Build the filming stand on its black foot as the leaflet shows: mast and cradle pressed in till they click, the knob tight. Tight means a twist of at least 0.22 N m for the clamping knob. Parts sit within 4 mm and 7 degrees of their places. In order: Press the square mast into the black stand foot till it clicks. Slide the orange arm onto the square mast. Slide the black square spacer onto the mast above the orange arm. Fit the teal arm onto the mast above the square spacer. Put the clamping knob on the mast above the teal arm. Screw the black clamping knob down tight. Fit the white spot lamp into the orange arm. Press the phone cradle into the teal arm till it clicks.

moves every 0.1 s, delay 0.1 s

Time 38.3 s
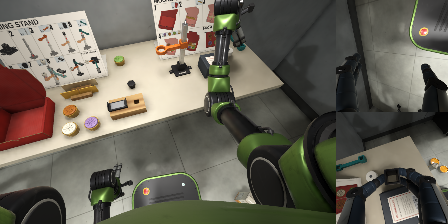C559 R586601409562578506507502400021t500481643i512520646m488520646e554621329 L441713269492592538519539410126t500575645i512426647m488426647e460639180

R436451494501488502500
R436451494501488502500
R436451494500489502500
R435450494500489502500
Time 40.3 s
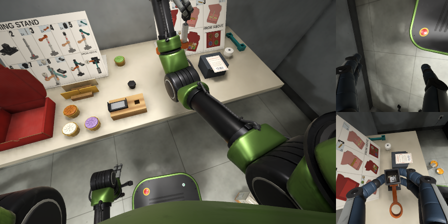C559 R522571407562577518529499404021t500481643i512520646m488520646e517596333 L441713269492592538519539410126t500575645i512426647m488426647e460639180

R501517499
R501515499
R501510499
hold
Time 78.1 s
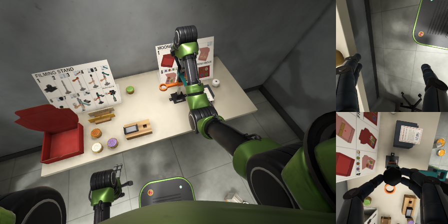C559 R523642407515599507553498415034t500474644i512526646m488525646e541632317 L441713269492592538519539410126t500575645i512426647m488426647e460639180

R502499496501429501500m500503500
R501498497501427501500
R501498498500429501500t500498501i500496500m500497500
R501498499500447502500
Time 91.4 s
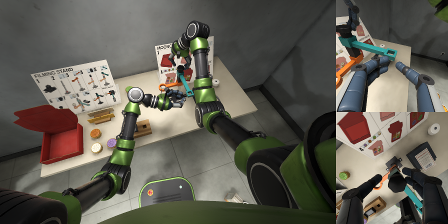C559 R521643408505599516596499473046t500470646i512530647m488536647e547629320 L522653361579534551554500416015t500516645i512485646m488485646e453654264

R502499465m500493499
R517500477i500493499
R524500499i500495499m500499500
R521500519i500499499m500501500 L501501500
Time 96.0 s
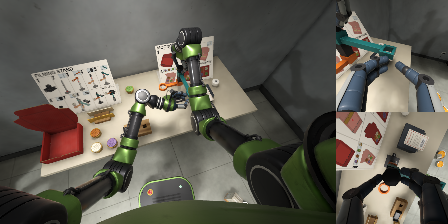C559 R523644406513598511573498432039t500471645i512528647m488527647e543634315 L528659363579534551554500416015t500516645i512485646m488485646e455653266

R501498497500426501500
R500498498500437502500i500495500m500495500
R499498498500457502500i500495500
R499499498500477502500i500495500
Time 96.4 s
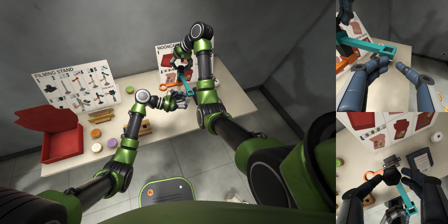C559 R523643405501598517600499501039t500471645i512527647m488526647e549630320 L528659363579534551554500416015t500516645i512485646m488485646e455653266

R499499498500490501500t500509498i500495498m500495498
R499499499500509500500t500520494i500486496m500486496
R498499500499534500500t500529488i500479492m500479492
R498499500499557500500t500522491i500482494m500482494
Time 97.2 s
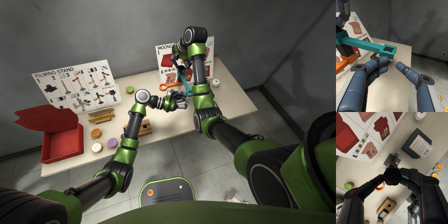C559 R523644406511599511578498437030t500476644i512524646m488522646e546633316 L528659363579534551554500416015t500516645i512485646m488485646e456653266

R500498501502541500500i500484495
hold
Rt500518494i500485495m500485495
Rt500517495i500485496m500486496
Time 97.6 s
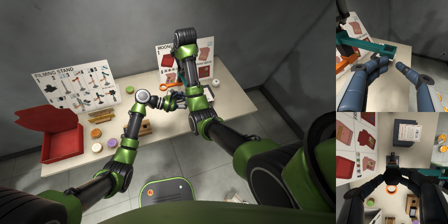C559 R523644406515599506541500409031t500475644i512524646m488522646e541634315 L528659363579534551554500416015t500516645i512485646m488485646e456653266

hold
Rt500512496i500489497m500490497
R501499499500499499500t500504499i500496499m500496499
R501499498500494499500t500499500i500501500m500501500
R501499498500475500500t500498500i500502500m500502500
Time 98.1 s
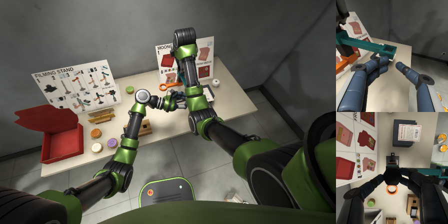C559 R523643406515599507541500409032t500475644i512524646m488523646e541634315 L528659363579534551554500416015t500516645i512485646m488485646e456653266

R501499497500453500500t500497500i500503500m500503500
R501499497500437500500t500497500i500503500m500503500
R501499497500429500500
R501499497500427501500
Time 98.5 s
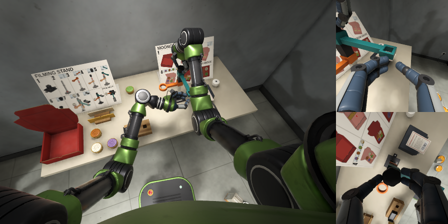C559 R523644406512598513579498439039t500471645i512528646m488526647e544634315 L528659363579534551554500416015t500516645i512485646m488485646e455653266

R500498497500429502500t500503501i500496500m500496500
R500498498500446502500i500495500m500496500
R499498498500467502500t500504500
R499499498500484501500m500498500
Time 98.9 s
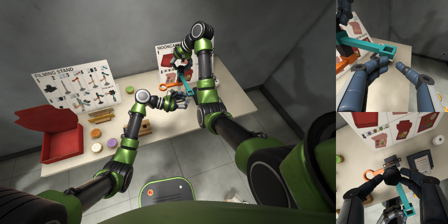C559 R523644405500598517600499506035t500473646i512525647m488524647e549630320 L528659363579534551554500416015t500516645i512485646m488485646e455653266

R499499498500496501500t500511497i500492498m500492498
R499499499499516500500t500518493i500485495m500485495
R498499500499536500500t500519493i500484495m500484495
R498499500500552500500t500517494
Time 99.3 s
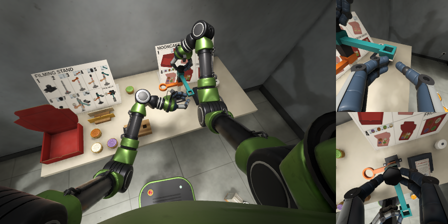C559 R523644405500599517600499505031t500476644i512524646m488523646e549629321 L528659363579534551554500416015t500516645i512485646m488485646e455653266

R498498500501556500500t500516495m500486496
R499498500501542500500
Rt500515495i500486496
R500498499501509500500m500487496
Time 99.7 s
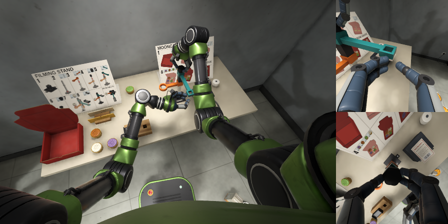C559 R523644406509599514588499452031t500476644i512524646m488522646e546633317 L528659363579534551554500416015t500516645i512485646m488485646e455653266

R500498499
Rt500514496i500487496
hold
Rt500507498i500493498m500494498
R500498499500498500500t500501500i500500501m500500501
R501498498500489500500t500499500i500502500m500502500
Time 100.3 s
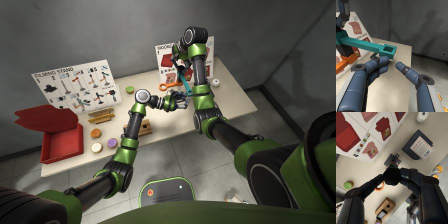C559 R523644406509599514586499449031t500475645i512524646m488522646e546634316 L528659363579534551554500416015t500516645i512485646m488485646e455653266

R501499498500472500500t500498500i500503500m500503500
R502499498500457500500t500497499i500503499m500503499
R501500498500449500500m500503500
R501499497500454501500t500504499i500496499m500496499
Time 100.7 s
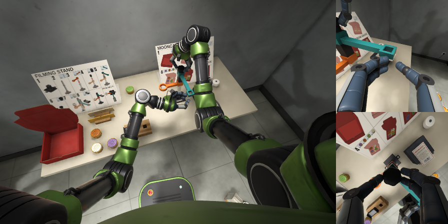C559 R523643406506599516595499470037t500472645i512527646m488525646e547632318 L528659363579534551554500416015t500516645i512485646m488485646e455653266

R500499498500468501500t500518495i500485496m500485496
R500499498500482501500t500500501i500498500m500498500
R500499498500491500500t500504500i500497500m500497500
R499499498500506500500t500517494i500487496m500487496
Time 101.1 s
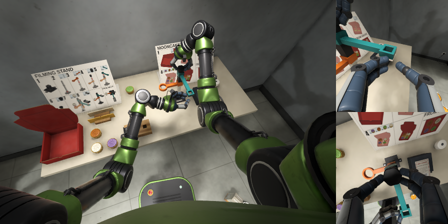C559 R523644405498598517599499512032t500475644i512525646m488523646e549629321 L528659363579534551554500416015t500516645i512485646m488485646e455653266

R499499499500527500500t500529487i500477492m500478492
R498499500500546500500t500526488i500479492m500479492
R499499500500557500500t500524490i500479493m500480493
R499498500500550500500t500523491i500481494m500481494
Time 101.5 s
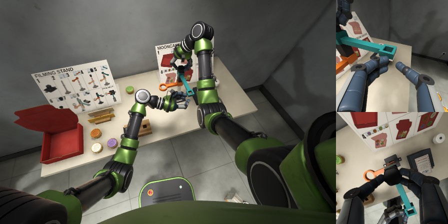C559 R523644405502599517600499491030t500476644i512524646m488522646e549631319 L528659363579534551554500416015t500516645i512485646m488485646e455653266

R499498500501532501500t500522492m500482494
Rt500521492i500482494
R500499499501505500500t500520493i500482495m500483495
Ri500483495
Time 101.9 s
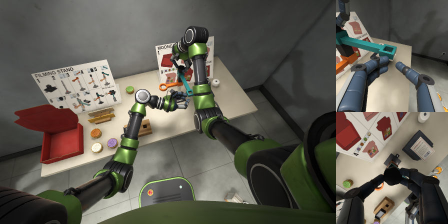C559 R523644406509599514587499451030t500476644i512524646m488522646e546633316 L528659363579534551554500416015t500516645i512485646m488485646e456653266

Rt500519493i500484495m500484495 Li500499500
Rm500485495
R501499499t500514496i500489497m500489497
Rt500505499i500496499m500496499
R501499499500496500500t500499500i500501500m500501500
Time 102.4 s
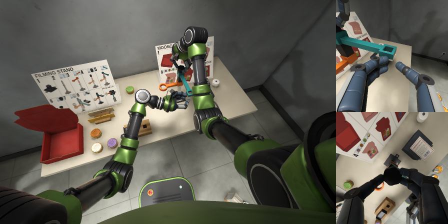C559 R523643406509599514586499449030t500476644i512524646m488522646e546634316 L528659363579534551554500416015t500516645i512484646m488485646e455653266

R501499498500481500500t500498500i500502500m500502500
R501499498500464500500t500497500i500503500m500503500
R501499498500452501500i500503500m500503500
R501499498500449501500t500498501i500497500m500499500
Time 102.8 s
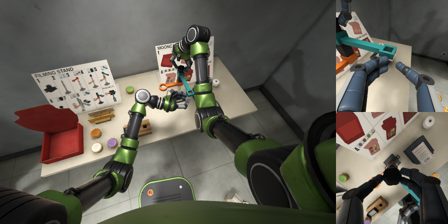C559 R523643406506599516596499470037t500472644i512526646m488525646e547633317 L528659363579534551554500416015t500516645i512484646m488485646e455653266

R501499498500460501500t500511498i500491498m500491498
R500499498500475501500t500524492i500481495m500480494
R499499498500488500500t500501500i500499500m500499500
R499499498500497500500t500511497i500490498m500491498
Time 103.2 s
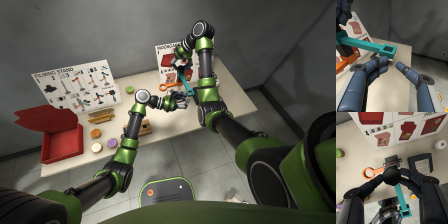C559 R523644405498599517599500512031t500475644i512524646m488522646e549629321 L528659363579534551554500416015t500516645i512484646m488485646e455653266

R499499498500516500500t500522491i500481494m500482494
R498499499500537500500t500525490i500479493m500480493
R498499500500553500500t500523491
R498499500500556500500t500520493i500482495m500483495
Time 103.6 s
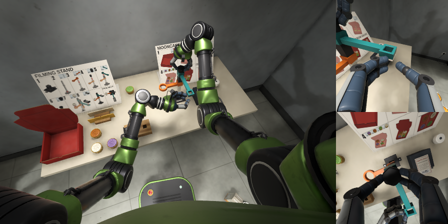C559 R523644405502599517600499491030t500476644i512523646m488521646e549630320 L528659363579534551554500416015t500516645i512484646m488485646e455653266

R499498500501542501500t500519494i500484495m500484495
Rt500517494m500485495
Rt500516495i500485496m500486496
R500499499501503500500t500515495i500486496m500487496
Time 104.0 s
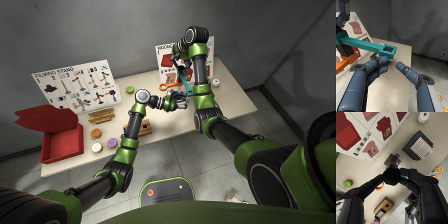C559 R523643406509599514587500450030t500475644i512523646m488522646e546633316 L528659363579534551554500416015t500516645i512484646m488485646e455653266

Rt500515496i500487496
Rt500514496m500488496
Ri500488496
R500499499500500500500t500507498i500494498m500494498
R500499499500499500500t500501500i500500501m500500501
R500499499500490500500t500499500i500501500m500501500 Li500501500
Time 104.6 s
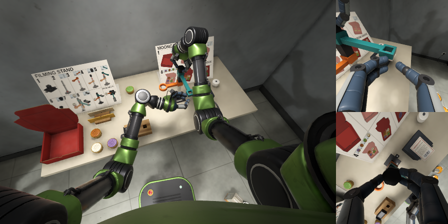C559 R523643406509599515586500449031t500475644i512523646m488522646e546634316 L528659363579534551554500416015t500516645i512484646m488485646e455653266

R501499498500473500500t500498500i500503500m500503500 Li500501501
R501500498500458500500t500496500i500503500m500503500
R501500498500449500500i500503500m500503500
R500499498500454501500t500505499i500495499m500495499
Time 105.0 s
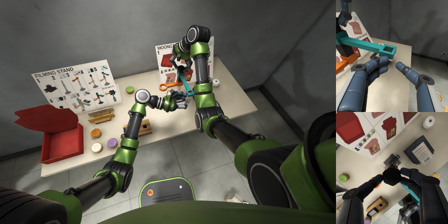C559 R523643406506598516596499470037t500472645i512526647m488525647e548632318 L528659363579534551554500416015t500516645i512484647m488485646e455653266

R500498498500468501500t500520494i500484495m500484495 Li500499499
R500498498500482501500t500501501i500497500m500497500
R500498498500491500500t500504499i500495499m500495499
R499498499500508500500t500517494i500485495m500486495
